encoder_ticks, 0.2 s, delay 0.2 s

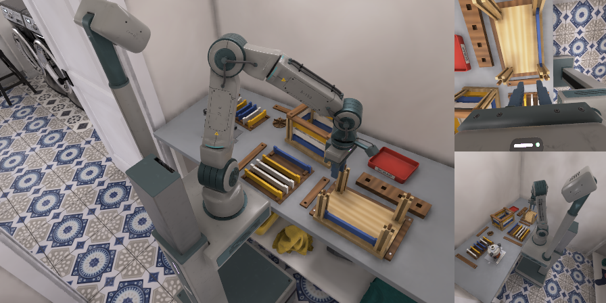R joints -17 15 -74 120 17 57 23, 310 -288 226, 0 -1 -100, -100 -1 0, 26. Torso joints 542. Base. Camera -329 -557 975, 45 57 -69, 70 -71 -13
1856,2216,1205,3410,2237,2697,2314,26,542,0,0,2048

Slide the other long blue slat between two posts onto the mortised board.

1605,2179,1151,3488,2208,2640,2522,26,542,0,0,2048
